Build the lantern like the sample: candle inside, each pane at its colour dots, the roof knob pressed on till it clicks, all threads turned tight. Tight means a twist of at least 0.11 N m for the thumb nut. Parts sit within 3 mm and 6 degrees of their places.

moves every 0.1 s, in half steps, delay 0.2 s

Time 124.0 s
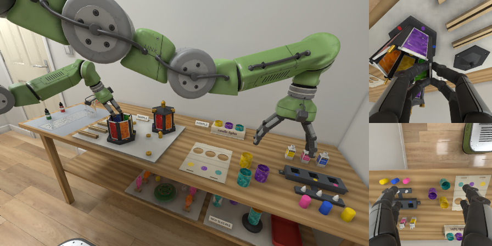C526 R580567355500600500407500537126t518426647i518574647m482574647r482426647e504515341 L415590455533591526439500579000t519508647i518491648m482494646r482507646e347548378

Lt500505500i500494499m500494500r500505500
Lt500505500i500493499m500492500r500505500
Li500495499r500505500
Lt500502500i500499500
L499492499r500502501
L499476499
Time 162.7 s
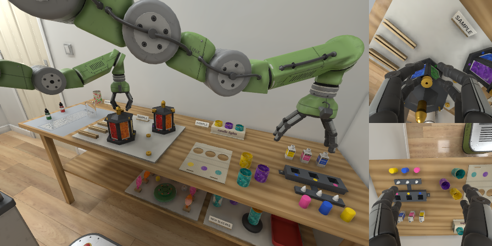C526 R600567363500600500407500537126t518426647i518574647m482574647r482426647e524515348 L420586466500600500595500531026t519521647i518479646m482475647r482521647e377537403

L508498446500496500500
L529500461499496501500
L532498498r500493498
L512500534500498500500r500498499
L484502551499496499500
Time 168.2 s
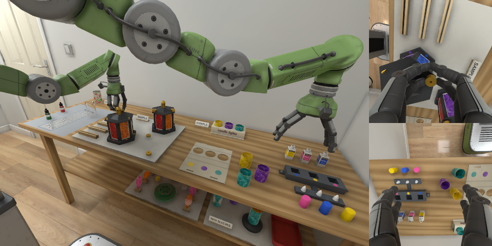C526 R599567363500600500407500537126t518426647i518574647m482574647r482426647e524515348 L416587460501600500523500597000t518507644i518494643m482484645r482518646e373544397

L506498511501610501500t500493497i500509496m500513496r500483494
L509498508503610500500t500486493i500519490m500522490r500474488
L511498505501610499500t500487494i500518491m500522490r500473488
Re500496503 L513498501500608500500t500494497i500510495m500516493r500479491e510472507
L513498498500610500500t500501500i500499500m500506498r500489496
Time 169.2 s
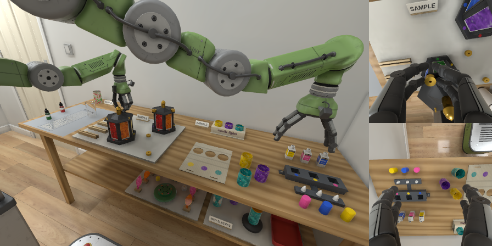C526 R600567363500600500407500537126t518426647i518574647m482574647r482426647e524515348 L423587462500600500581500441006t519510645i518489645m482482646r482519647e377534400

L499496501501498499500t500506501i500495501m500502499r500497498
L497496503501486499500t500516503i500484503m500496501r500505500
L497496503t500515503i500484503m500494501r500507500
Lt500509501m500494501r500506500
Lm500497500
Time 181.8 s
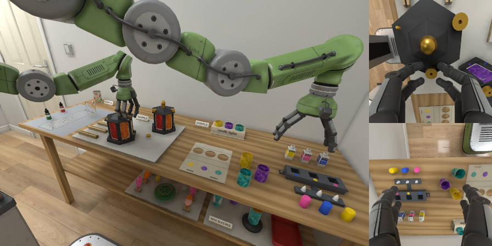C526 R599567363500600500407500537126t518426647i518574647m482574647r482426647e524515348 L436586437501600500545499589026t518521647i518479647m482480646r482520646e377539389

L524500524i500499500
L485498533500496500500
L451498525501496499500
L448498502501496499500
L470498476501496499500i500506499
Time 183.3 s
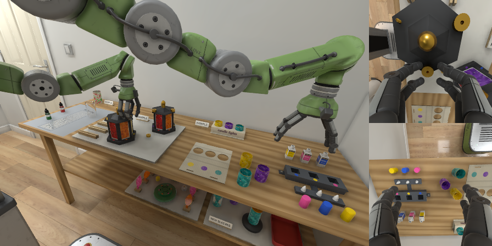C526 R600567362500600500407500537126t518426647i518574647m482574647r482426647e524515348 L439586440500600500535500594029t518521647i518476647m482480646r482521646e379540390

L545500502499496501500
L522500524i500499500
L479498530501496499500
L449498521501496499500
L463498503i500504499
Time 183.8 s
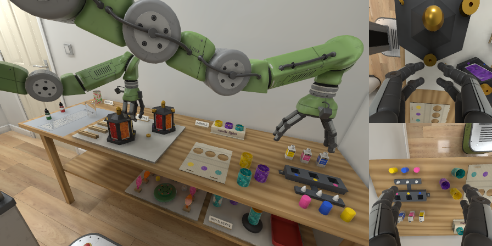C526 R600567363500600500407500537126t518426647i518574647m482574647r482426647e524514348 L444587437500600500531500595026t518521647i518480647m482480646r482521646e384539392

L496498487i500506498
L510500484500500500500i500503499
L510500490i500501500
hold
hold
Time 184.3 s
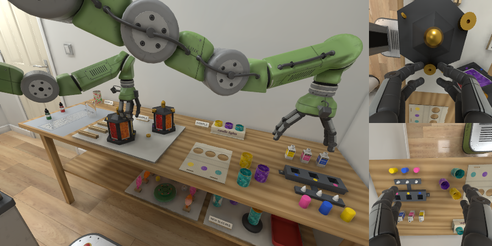C526 R599567363500600500407500537126t518426647i518574647m482574647r482426647e524514348 L440587438500600500529499596026t518521647i518479646m482480646r482521646e380540391

hold
L494498497
L493498496
L481498493500498500500
L474496489
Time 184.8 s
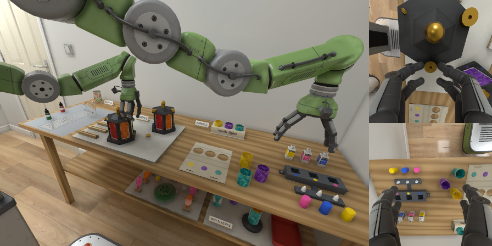C526 R600567363500600500407500537126t518426647i518574647m482574647r482426647e524515348 L441587437500600500529500596026t518521647i518479646m482480646r482521646e381540391

L503496483500496500500
L538498484500496500500
L540498505500496500500
L519500527
L482500530499496499500t500498499
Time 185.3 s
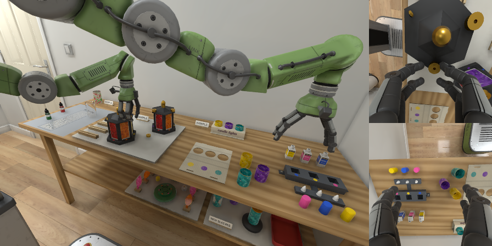C526 R599567363500600500407500537126t518426647i518574647m482574647r482426647e524514348 L441586435500600501527499596030t519525648i518479646m482480646r482521646e381540390

L449498518
L450498494501496499500
L475498471i500505499
L518500470501496501500t500501500
L548500482i500501500
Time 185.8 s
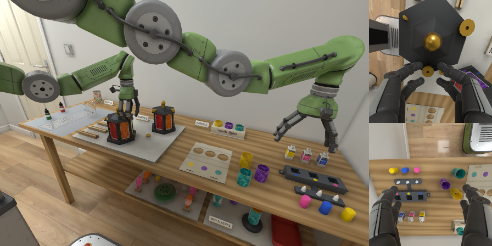C526 R600567363500600500407500537126t518426647i518574647m482574647r482426647e524515348 L438586439501600500524500597027t518520646i518478647m482480646r482521646e379541390

L545500508499496499500i500499500
L520500528499496499500t499496499e523488525
Re500496500 L476498527500496500500e495490511
L445496514t500499500
L449498490501496499500i500504499
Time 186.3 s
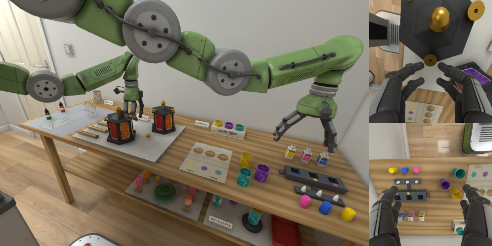C526 R600567363500600500407500537126t518426647i518574647m482574647r482426647e524514348 L444587437500600500520500598027t519522646i518479647m482480646r482521646e384540392

L478498471
L521500470500498500500
L551500485499496501500
L544500512499496501500
L516500529500496500500
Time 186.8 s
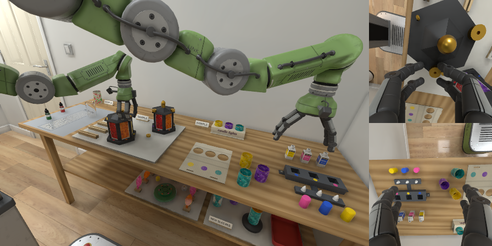C526 R599566363500600500407500537126t518426647i518574647m482574647r482426647e524514348 L438586436501600501517499599027t519522647i518479646m482480646r482521646e379541389

L475498526
L445498511500496497500
L450498488501496499500
L478498471i500505499
L521500473500498500500
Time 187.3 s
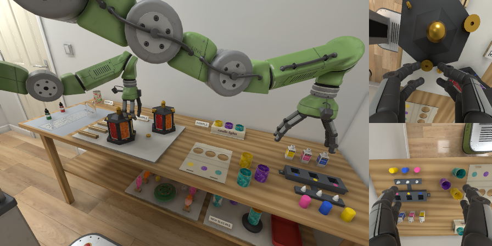C526 R600568362499600500407500538126t518426647i518574647m482574647r482426647e524514348 L440586440500600500513500599030t518521646i518475647m482480646r482521646e380540392

L551500488499496501500
L544500512499496501500i500499500
L515500531500496500500
L472498526501496499500
L442498508500496497500
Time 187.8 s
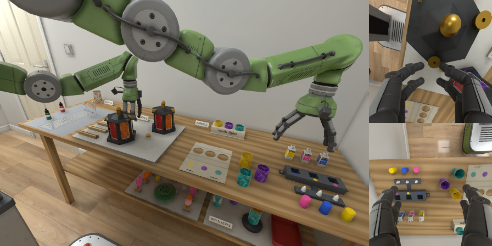C526 R599567363500600500407500537126t518426647i518574647m482574647r482426647e524514348 L443586436500600500510500599029t519524647i518479646m482480646r482521646e383540392

L450498485500496500500i500504499
L481498468500498500500i500506499
L524500473500498500500i500502500
L551500491500496500500
L543498516500496500500
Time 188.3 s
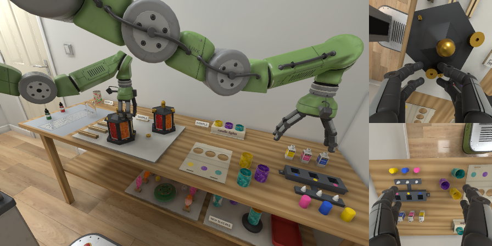C526 R599567362500600500407500537126t518426647i518574647m482574647r482426647e524514348 L437586437501600500506500600027t518521646i518478646m482480646r482521646e378541389

L515500531500496500500
L471498525500496500500
L442498505
L450498482501496499500
L484498468i500506499
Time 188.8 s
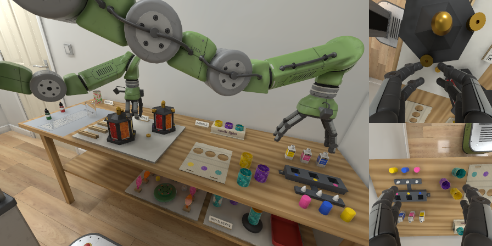C526 R600568363499600500407500538126t518426647i518574647m482574647r482426647e524514348 L443587441500600500503500600030t518521646i518475647m482480646r482521646e383540393

L525500474500496500500i500502499
L552502495499496501500i500501500
L541500518
L512498531500498500500i500499500
L469498523501496499500
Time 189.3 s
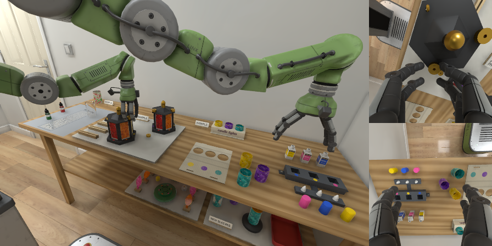C526 R599567363500600500407500537126t518426647i518574647m482574647r482426647e524514348 L442587437500600501499499600029t519524647i518480646m482480646r482521646e382541391

L442498502500496497500
L452498481500496500500i500504499
L485498466500496500500i500506499
L526500476500496500500i500502500
L548502496500492500500
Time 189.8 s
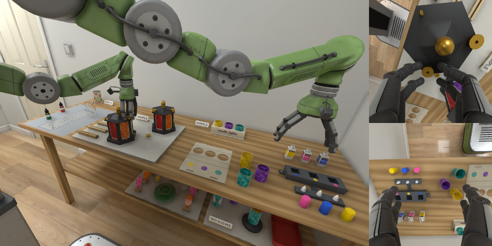C526 R600567362500600500407500537126t518426647i518574647m482574647r482426647e524515348 L437587439500600500496500600028t518521646i518477647m482480646r482521646e379542391

L526500514500466500500
L489500523499438499500
L476498519499426499500t500496499
L480498512500424500500t500499500i500503500m500502500r500498500
L487498507500432500500t500501500i500505500m500504500r500496500
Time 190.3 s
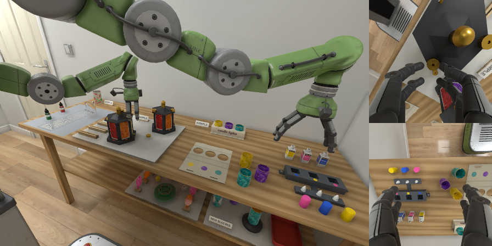C526 R600568363499600500407500537126t518426647i518574647m482574647r482426647e524514348 L442587440500600500470500595027t518522647i518479647m482480646r482521646e382543392

L492498506500446500500i500505500m500504500r500496500
L494502503500470500500i500501500m500504500r500495500
Li500500499m500504500r500495500
Lm500504500r500495500
Lt500499500i500506498m500503499r500497499
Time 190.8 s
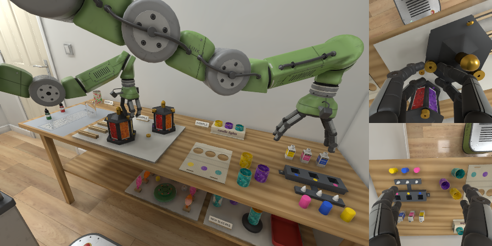C526 R599567362500600500407500538126t518426647i518574647m482574647r482426647e524514348 L439587442500600500425500566023t518520646i518481647m482484646r482517646e382544394

L496502499500508500500t500492498i500516495m500511495r500489495
Re501498501 L500502494500550500500t500486495i500525490m500519490r500481490e499488496
L504500487501596499500t500485494i500528488m500520490r500481490
L503500483501618499500t500484494i500528487m500516492r500484492
L500500483500622500500
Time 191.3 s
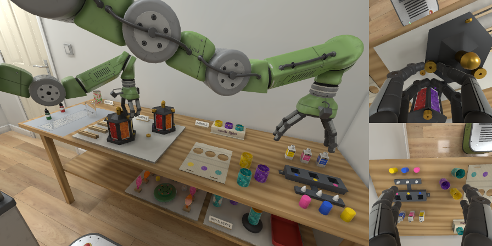C526 R600567363500600500407500537126t518426647i518574647m482574647r482426647e524514348 L440587442500600500429500571019t518518645i518483646m482492643r482507644e382543393

L495500482500622500500i500527488
L491500483500622500500
L488500483500622500500
L486500486500618500500
L487500490500594500500
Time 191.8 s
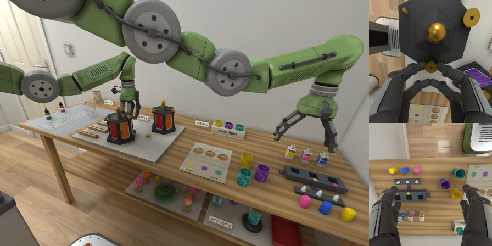C526 R600567363500600500407500537126t518426647i518574647m482574647r482426647e524514348 L440587437500600500539500592017t518517646i518484646m482495642r482505643e380540390

L490500493500564500500t500487495i500520491m500512494r500488494
L494498497500524500500t500496498i500507497m500504498r500496498
L499496499500492500500t499500500i500499500m500499500r500501500
L500496500501486499500t499501500m500499500r500501500
Lt499501500i500498500m500499500r500501500
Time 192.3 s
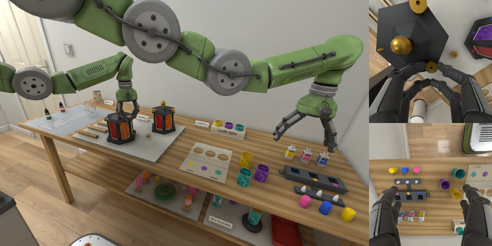C526 R599567363500600500407500537126t518426647i518574647m482574647r482426647e524514348 L438587435500600500590500544018t520518646i518485646m482494643r482505643e378537388

Lt500502500i500498500m500498500r500502500
Lt500505500i500494500m500492501r500508501
Lt500505500m500488502r500513502
Lt500502500m500488502r500512502
L499496499t500499500m500491502r500509502
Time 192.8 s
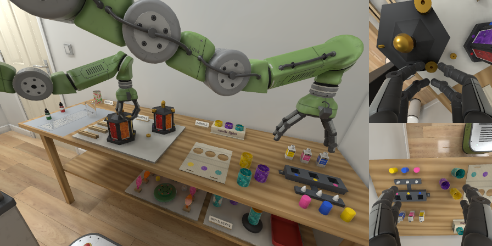C526 R599567363500600500407500537126t518426647i518574647m482574647r482426647e524514348 L438586435500600501587499550026t519522646i518480647m482490643r482510643e377537388

L499482499
L500464497500496500500t500501500i500498500m500495501r500505501
L506458494500478500500
L517460491500458500500
L537466488499438499500
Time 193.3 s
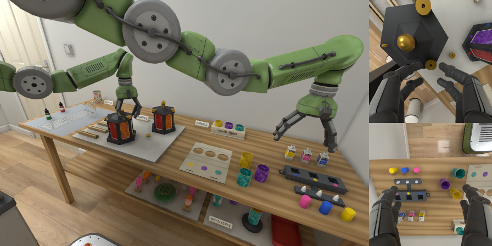C526 R599567363500600500407500537126t518426647i518574647m482574647r482426647e524514348 L439584435500600501587499550032t519524646i518476647m482477646r482523646e378536388

L555472486499424499500
L568482490500418500500
L571494499500416500500
L565510510499416499500
L556524520500416497500
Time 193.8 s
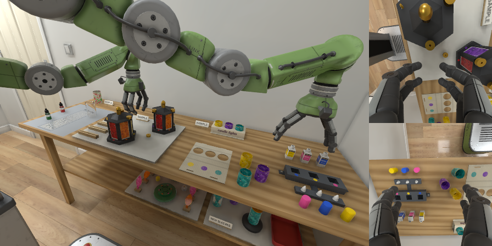C526 R599567363500600500407500537126t518426647i518574647m482574647r482426647e524514348 L451575432500600501543499590035t519525646i518474647m482475646r482525646e388533392

L537542528500414497500e534512522
Re503496500 L519556532500414497500e522520521
L501566531501414499500
L488568527501416499500
L476572519500416497500
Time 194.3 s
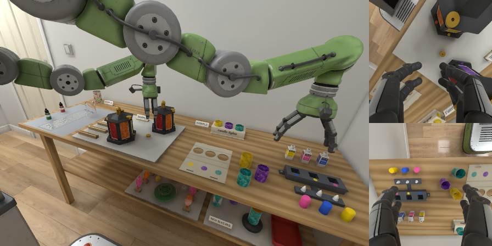C526 R600567363500600500407500537126t518426647i518574647m482574647r482426647e524515348 L465584438499600500464500593035t519525646i518474647m482475646r482525646e400536398

L473570513501416496500
L470566508501420499500
L473556505501430499500
L477540503501448499500
L484526502500466500500
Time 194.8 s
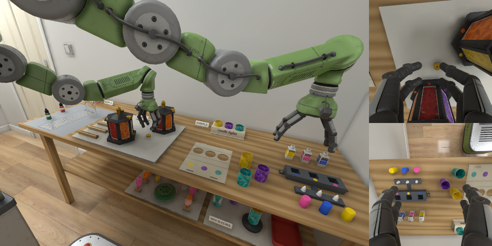C526 R600567363500600500407500537126t518426647i518574647m482574647r482426647e524515348 L461601443500600500411500546035t519525646i518474647m482475646r482525646e396545399

L492512500500484500500
hold
hold
hold
hold
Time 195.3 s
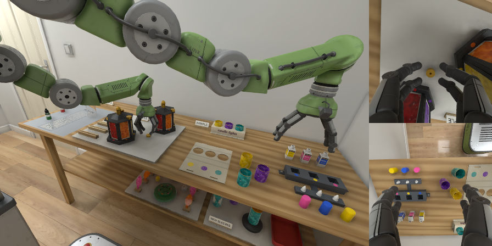C526 R600567363500600500407500537126t518426647i518574647m482574647r482426647e524515348 L457609444500600500401500513035t519525646i518474647m482475646r482525646e394548399

L496518499
L494540497t500498500i500503500m500502500r500498500
L496542499t500492500i500505500m500508500r500492500
L499530499t500491500i500505500m500510500r500490500
L499514499t500496500i500505500m500504500r500495500
Lt500497500i500505500m500504500r500496500
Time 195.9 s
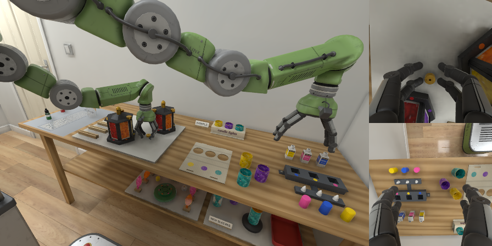C526 R600567363500600500407500537126t518426647i518574647m482574647r482426647e524515348 L457616444500600500401500513030t519522646i518477647m482477646r482523646e394549399

L496500499t499500500i500501500m500501500r500499500
L496500499t500497499i500505498m500506498r500494498
Lt500494498i500509496m500511496r500488496
Lt500491497i500513495m500515494r500484494
hold
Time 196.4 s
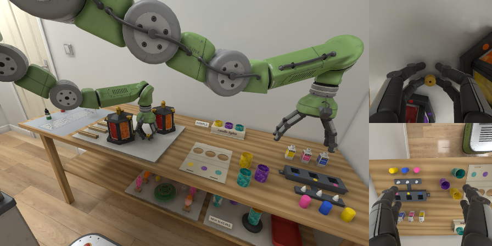C526 R599567363500600500407500537126t518426647i518574647m482574647r482426647e524515348 L457618444500600500401500513016t518515646i518484646m482482646r482518646e394549399

L499488499500498500500i500505498
L500466497500496500500t500507503i500491504m500502500r500499500
L504440496500494500500i500491505m500503501
L507414490500488500500
L504400476500484500500r500497500
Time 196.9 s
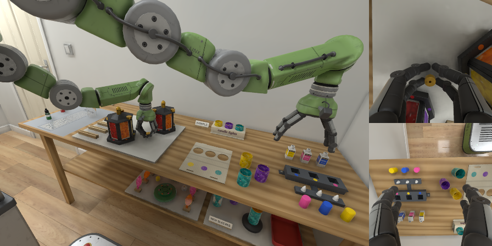C526 R600567363500600500407500537126t518426647i518574647m482574647r482426647e524515348 L457613444500600500401500511006t518512645i518490644m482482647r482518647e394549398

L494398461500482500500m500505499r500496500
L472408445500480500500
L448422436499480501500m500505498r500495499
Re500496503 L427438438499480501500m500506498r500494498e444482460
Re500496503 L409454448499480501500e424468455
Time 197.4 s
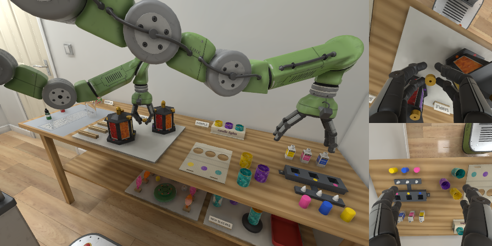C526 R600567363500600500407500537126t518426647i518574647m482574647r482426647e524515348 L454588434501600501400501495014t518515646i518485647m482482648r482518648e392547394

Re500496503 L393470466499482501500m500506498r500493498e416464455
Re501496501 L385482486497482503500r500493497e416466458
Re503496500 L388488506497482503500m500507498r500492497e427466463
L399494522499482501500m500507497e446478473
L420498525499486501500r500492497e467490482
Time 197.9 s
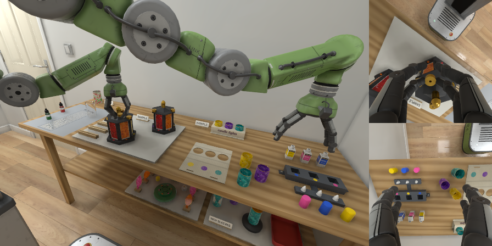C526 R599567363500600500407500537126t518426647i518574647m482574647r482426647e524514348 L428579425501600501403501478014t518515646i518485647m482483647r482518647e370541382

L444500524500490503500m500508497e481494490
L466500515500494503500r500491497
L485500505m500509497r500491497
hold
Lr500490497
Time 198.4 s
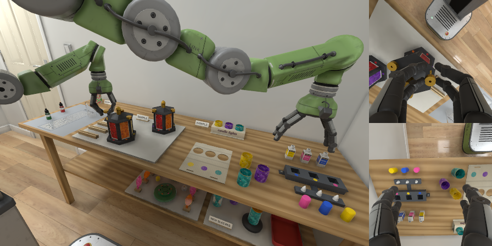C526 R599567363500600500407500537126t518426647i518574647m482574647r482426647e524514348 L413578430501600500405501468014t518515646i518485647m482482647r482517647e361538377

Lm500510497
L497506500r500490496
L497522503m500511496
L497528503r500489496
L497526500
L499522499m500512496
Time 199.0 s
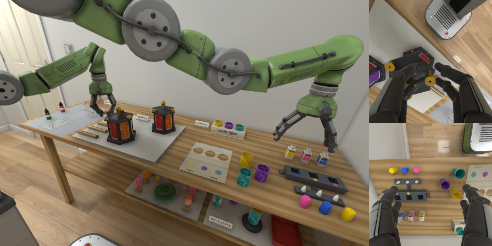C526 R599567363500600500407500537126t518426647i518574647m482574647r482426647e524514348 L412580431500600500405500468014t518515646i518485647m482482647r482517647e361539377

L497518497r500489496
L493512499501526499500r500488496
L486506497501574499500m500513496
L480502500500606500500
L480502503500616500500r500487496
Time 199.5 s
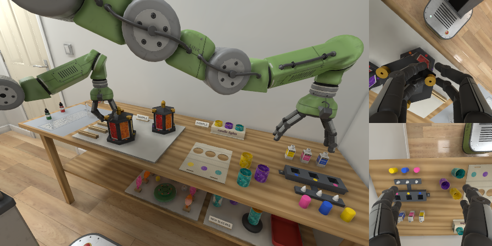C526 R599567363500600500407500537126t518426647i518574647m482574647r482426647e524514348 L412586431500600500403500476014t518515646i518485647m482483647r482517647e360542376

L480502506501618501500
L482502510501618501500m500513495
L486500509500592500500m500514495
L492500503500544500500r500486495
hold
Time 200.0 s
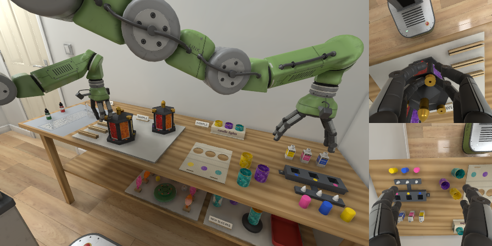C526 R599567363500600500407500537126t518426647i518574647m482574647r482426647e524514348 L408586432501600500431500573014t518515646i518485647m482483647r482517647e358537374

Lm500515495
hold
L496502499500504500500t500506500i500494500m500509495r500492496
L496502501500510500500
L496500501500514500500m500508496r500493496e504508504
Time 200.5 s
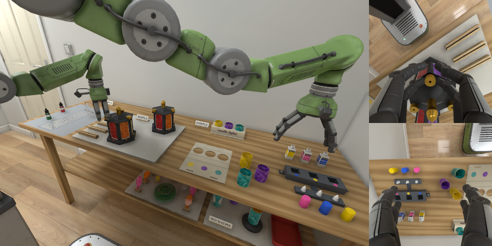C526 R599567363500600500407500537126t518426647i518574647m482574647r482426647e524514348 L407586433501600500447500585015t518516646i518485647m482483647r482517647e358536374

L496500501500514500500m500507497r500494497
L500498508500510500500r500495497
L507496521m500506497
L495496517501498501500r500497499
L465498496501494501500m500508498r500501501
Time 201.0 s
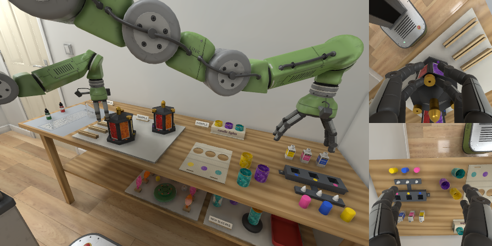C526 R599567363500600500407500537126t518426647i518574647m482574647r482426647e524515348 L407587433500600500456500590026t518521646i518479647m482481646r482517645e358537375

L460500475501494499500r500506503
L485500463501496499500r500507503
L517498474500496500500r500505502
L542500502499496501500m500499501
L541500526500496500500m500493502r500496499
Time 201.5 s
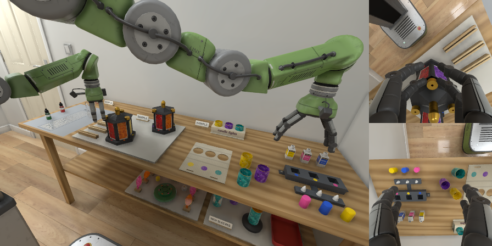C526 R599567363500600500407500537126t518426647i518574647m482574647r482426647e524515348 L404586430500600501453500588026t518521646i518479647m482486644r482524647e355537371

L513500535499496499500r500492498
L479498522499496499500m500495501
L450498491500496500500
L456498468501496499500
L487500459501496499500m500501500
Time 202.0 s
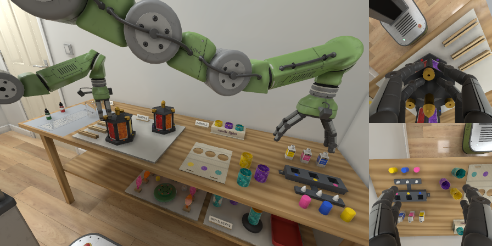C526 R600568363499600500407500537126t518426647i518574647m482574647r482426647e524514348 L407586435500600500450500586026t518521646i518479647m482480646r482521647e360538377

L521500476500496500500
L545500508
L540500530499498501500
L512502537500496500500r500491498
L478500520501496499500r500495499
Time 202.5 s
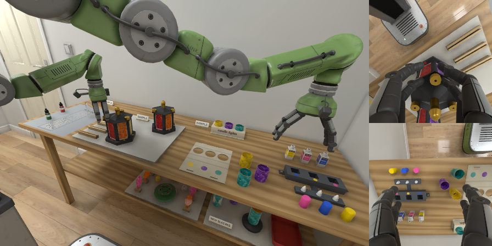C526 R599567362500600500407500537126t518426647i518574647m482574647r482426647e524514349 L409586432500600500447500585026t518521646i518479647m482479647r482527648e358538374

L450498488501496499500r500499500
L457498464500496500500
L489500459500496500500
L524500478
L545500513500496500500e527498532
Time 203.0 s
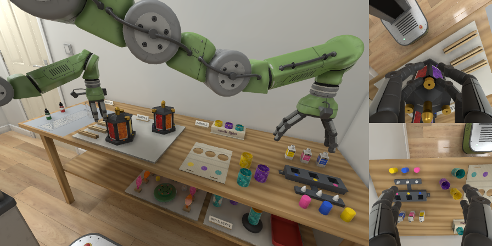C526 R599567362500600500407500537126t518426647i518574647m482574647r482426647e524515348 L403586431500600501443500582026t518521646i518479647m482478647r482521646e356539372

L539500535499496499500e533494538
L509500537499498499500r500491498e520496525
L475498517500496500500e499498501
L452498484r500499500e475498471
L460498461501496499500
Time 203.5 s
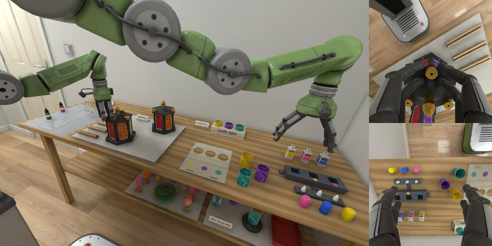C526 R600568363499600500407500537126t518426647i518574647m482574647r482426647e524514348 L409587436500600500440500580026t518521646i518479647m482479647r482521646e360538377

L492500459500496500500
L524500481500496500500
L546500516500496500500
L537500536
L506500537497498500500r500491498
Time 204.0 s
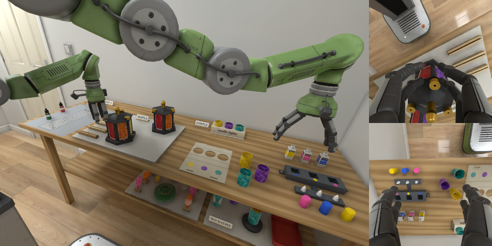C526 R599566362500600500407500537126t518426647i518574647m482574647r482426647e524514348 L407586429500600501437499578026t518521646i518479647m482479647r482528648e356538371

L473498516499496499500
L452498481501496499500r500499500
L461500460501496499500
L495500459500496500500
L527500484500496500500
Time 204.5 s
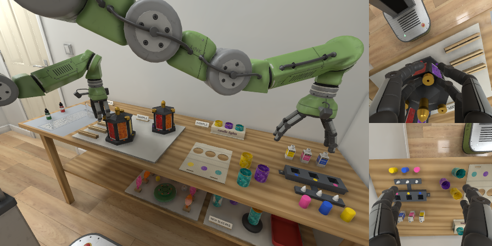C526 R600567363500600500407500538126t518426647i518574647m482574647r482426647e524514348 L404587432501600500435500576026t518521646i518479647m482477647r482520646e358539374

L546500519500496500500
L536500529
L503500514r500490498
L480500498500500500500r500492498
L477498492r500497499
